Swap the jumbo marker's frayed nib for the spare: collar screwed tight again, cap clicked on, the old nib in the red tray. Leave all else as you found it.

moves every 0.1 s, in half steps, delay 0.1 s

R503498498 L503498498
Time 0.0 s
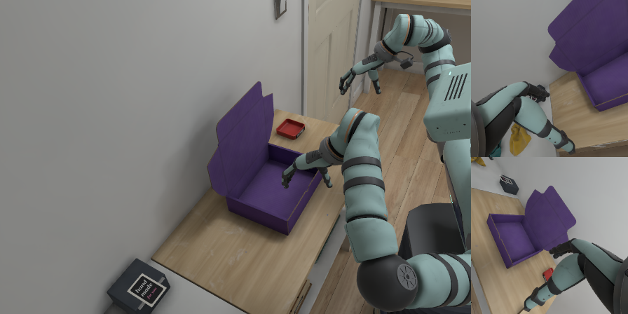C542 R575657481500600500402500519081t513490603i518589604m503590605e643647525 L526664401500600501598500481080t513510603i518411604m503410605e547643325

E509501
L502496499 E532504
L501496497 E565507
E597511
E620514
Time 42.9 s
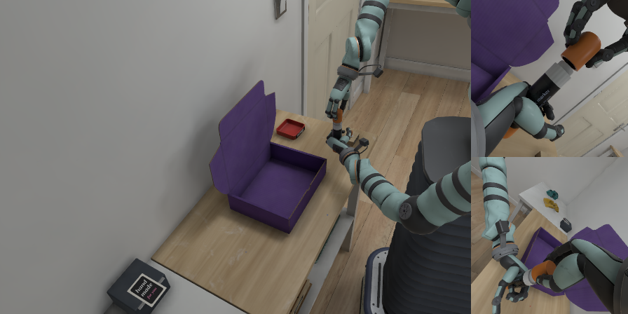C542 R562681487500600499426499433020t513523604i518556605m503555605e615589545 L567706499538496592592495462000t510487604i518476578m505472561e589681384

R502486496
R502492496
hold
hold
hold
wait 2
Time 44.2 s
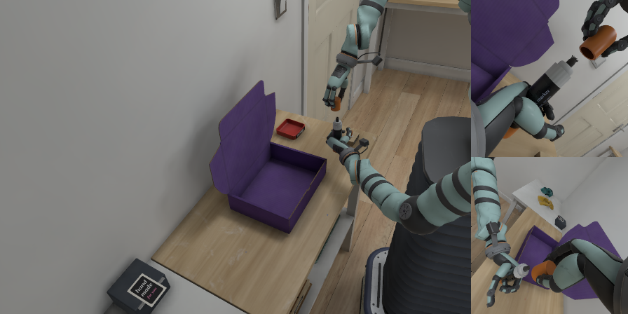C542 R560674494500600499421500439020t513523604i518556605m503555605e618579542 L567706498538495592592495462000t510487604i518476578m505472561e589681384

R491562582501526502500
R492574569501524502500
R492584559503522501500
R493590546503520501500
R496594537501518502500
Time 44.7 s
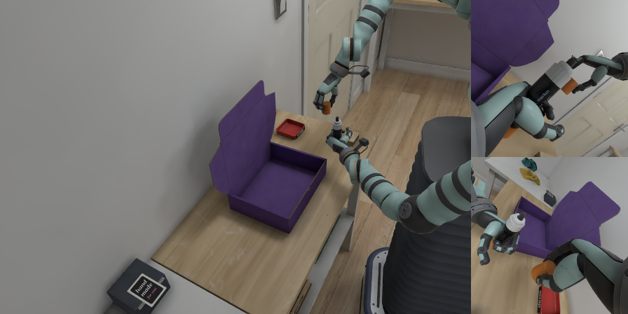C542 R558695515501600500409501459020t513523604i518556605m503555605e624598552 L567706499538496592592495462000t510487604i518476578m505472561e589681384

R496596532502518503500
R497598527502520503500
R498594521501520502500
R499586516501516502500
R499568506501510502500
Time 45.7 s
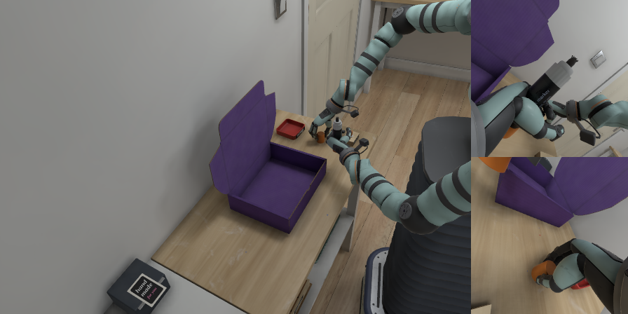C542 R556735524500600500402500478020t513523604i518556605m503555605e627639550 L567706499538495592592495462000t510487604i518476578m505472561e589681384

hold
hold
Lt499499500i498499495
Lt497498500i497499493
Lt496498500i498499493
Li499499493
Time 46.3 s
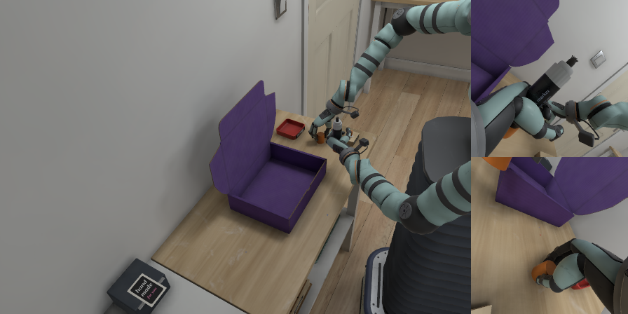C542 R556735524500600501402500478020t513523604i518556605m503555605e627640550 L567706499538495592592495462000t507485604i516475572m505472561e589681384

Lt499499500i500498493
Lt501499500i500498493
Li501497493
hold
hold
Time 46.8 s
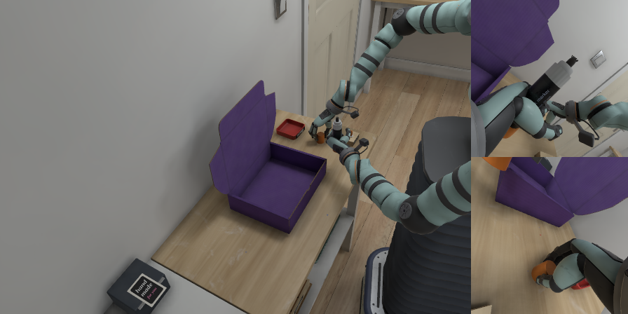C542 R556735524500600501402500478020t513523604i518556605m503555605e628640550 L567706499538495592592495462001t507485604i516472562m505471560e589681384

Rt503527490i499481493m501490496 Li500496494
Rt499500500i500499500m500499500
Rt500499500i500501500m500501500
Rt500499500i500502500m500502500
Ri500502500m500502500
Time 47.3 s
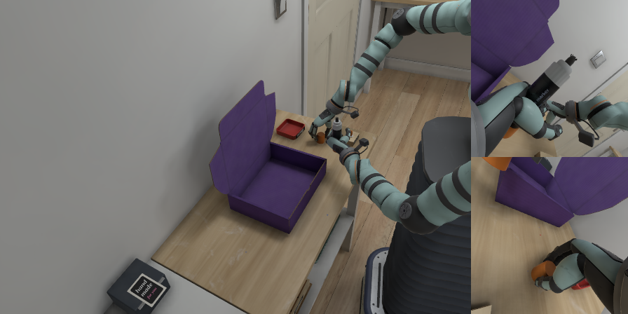C542 R556735524500600501402500478025t513519605i518558606m503557605e627640550 L567706499538495592592495462001t507484604i516470561m505471560e589681384

Rt500499500i500502500m500503500 Lt498499500
Rt500493499i499508499m500509499
Rt500491500i499510500m500511500
Rt500494500i500507500m500507500
R501492497i500501500m500502500
R502474496
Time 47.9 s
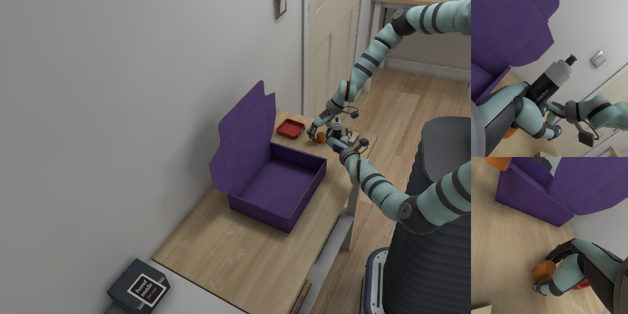C542 R556735524500600501402500478043t513512605i518568606m503567605e627640550 L567706499538495592592495462001t505484604i516470561m505471560e589681384

R502452496e496460512
R503434493500502500500
R505424487499506498500
R510416476499512498500t500501500
R512412465499516498500
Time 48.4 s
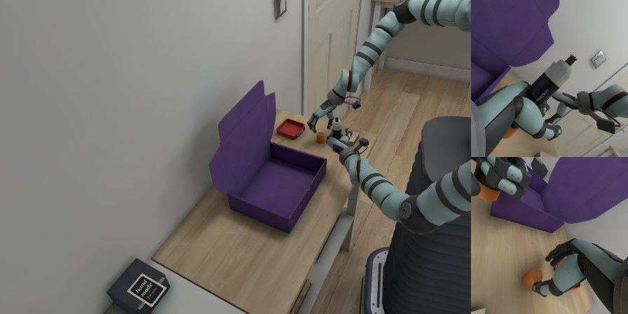C542 R557721523500600500402500481043t512511605i518567605m503567605e629630554 L567706499538495592592495462001t505484604i516470561m505471560e589681384

R513410459499520498500
R514410456499522498500
R510412452499522498500e494462502
R510414447501524497500e481462496
R509420440501526497500e469472490
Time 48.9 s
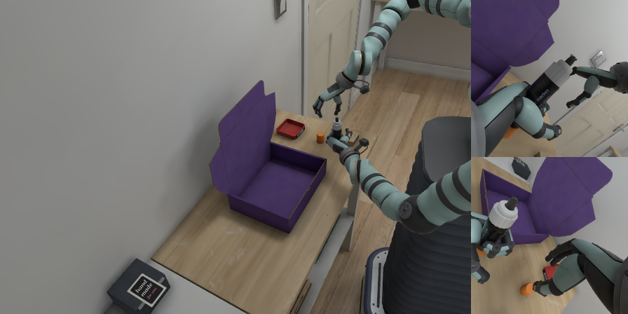C542 R560697512501600499400501500042t513512605i518567605m503567605e632619557 L567706499538495592592495462001t505484604i516470561m505471560e589681384

R508428434501528497500e457482484
R504438429501532497500e440486473
R503454427501532497500e428490462
R502478436501528497500e430498459
R501504448501522497500e441510461
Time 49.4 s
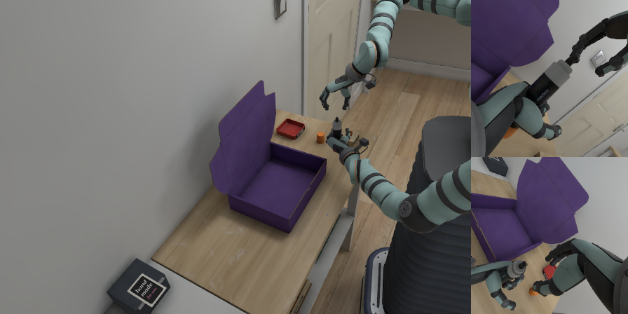C542 R562679494503600499404503528042t513512605i518567605m503567605e618613550 L567706499538495592592495462001t505484604i516470561m505471560e589681385

R502532472500512500500
R505550489500504500500
R505548497
R504536499
R502518499
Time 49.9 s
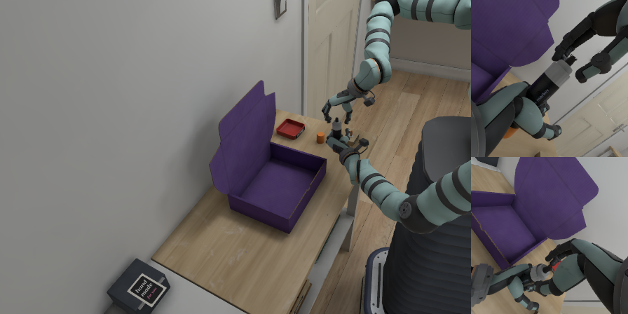C542 R562689487504600499408504538042t513512605i518567605m503567605e610622544 L567706499538495592592495462001t505484604i516470561m505471560e589681385

hold
hold
hold
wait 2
R502496499
hold
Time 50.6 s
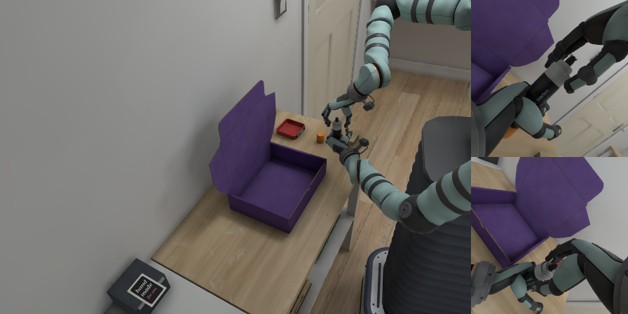C542 R562691487504600498408504538042t513512605i518567605m503567605e610623544 L567706499538495592592495462001t505484604i516470561m505471560e589681385

R502496499
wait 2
R499496496t500503500i500497500m500498500
R497496495501500497500t500505500i500495500m500495500
Rt500505500i500495500
Rt500505500i500495500m500495500
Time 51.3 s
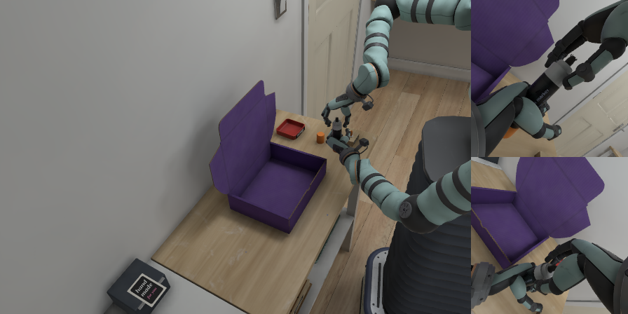C542 R561691487505600499408505538035t513515605i518563605m503564605e610622544 L567706499538495592592495462001t505484604i516470561m505471560e589681385

Rt500504500i500495500m500495500
Rt500504500i500495500m500495500
Rt500505500i500495500m500495500
Rt500500499i500495500m500495500
Rt500499500i500500499m500495500
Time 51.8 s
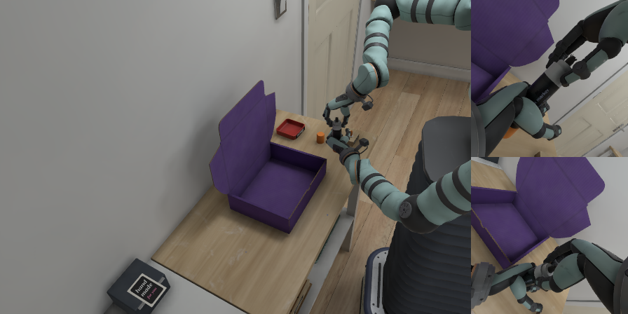C542 R561691487505600499408505538024t513520605i518557606m503557605e609622544 L567706499538495592592495462001t505484604i516470561m505471560e589681385

R502498496500498500500t500507499i500496499m501499500
R502496496500484500500t501518496i500491498m501498499
R503496498498470501500t502522494i499488497m500496498
R502498499496458501500t501519494i499487496
R502496499497448499500t501520494i499485495m500493497
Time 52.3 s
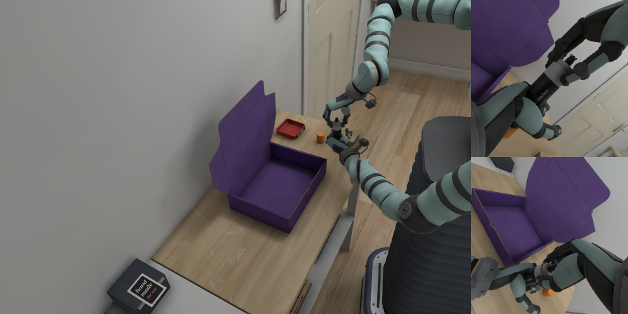C542 R561691486505600498403505523021t514522604i518556606m503556605e612622545 L567706499538495592592495462001t505484604i516470561m505471560e589681385

R502496499497438502500t500522493i500484495m501492497e530478523
R503498498496430501500t498524491i500482494
R503498498496418501500t496525490i500481493
R505498497496408501500
R504496495494420502500m501492497e478430486
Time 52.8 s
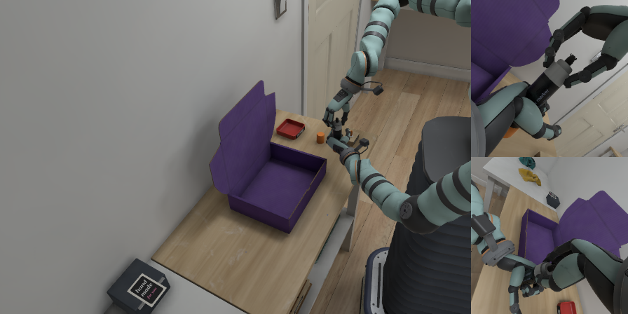C542 R562691487506600499410505456020t514523604i519556605m503555605e619615551 L567706499538495593592495462001t505484604i516470561m505471561e589681384

R501496497496438501500
R500496500498446501500t503525491i497484494e481476486
R499498498498440501500
R502498499496420501500
R504494499494404502500
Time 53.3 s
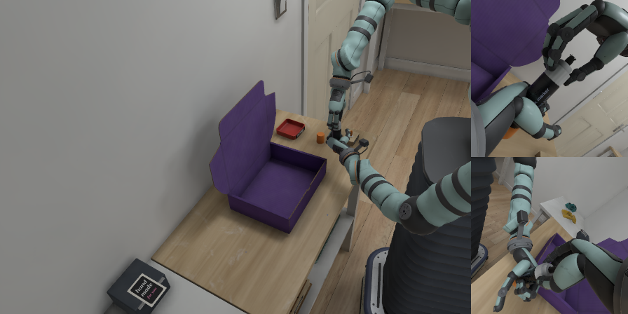C542 R561691487505600500453502412021t512522604i518555605m503555605e616607549 L567706499538495592592494462001t505484604i516470561m505471561e589682384

R506496498494398502500
R502496496494398502500
R501496494496398501500e442526448
R502498496496398501500
R502498499497398502500
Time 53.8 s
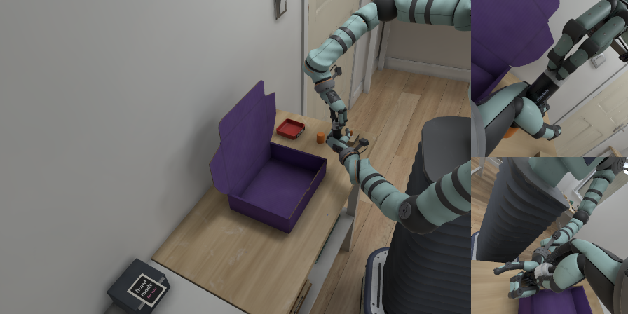C542 R562690487505600498545496411021t512522604i518555605m503555605e607621542 L567706499538495592592495462001t505484604i516470561m505471561e589681384

R503498501497398502500e443502435
R503496501497398502500
R502496499497398502500
R502496499498398504500
R502498499498396504500e474490455
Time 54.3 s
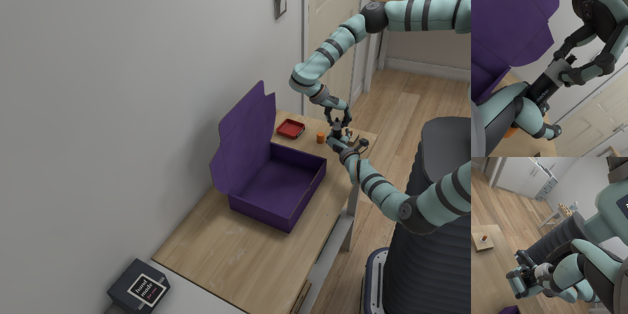C542 R562690487505600497599494486021t512522604i518555605m503555605e593623526 L567706499538495592592495462001t505484604i516470561m505471561e589681384

R500498500498396504500
R500496500498398504500
R502498499497398502500
R500498500497398502500e500502500
R499496498498398504500e505500511
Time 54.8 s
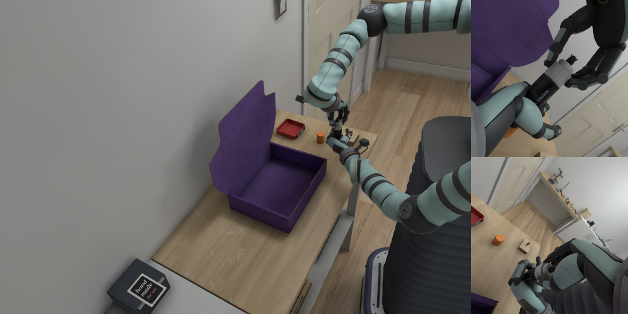C542 R562690487506600497567498574021t512522604i518555605m503555605e590622519 L567706499538495592592495462001t505484604i516470561m505471561e589681385

R501496497498410504500t503526490
R501496497499450503500
R500496500499484503500
hold
hold
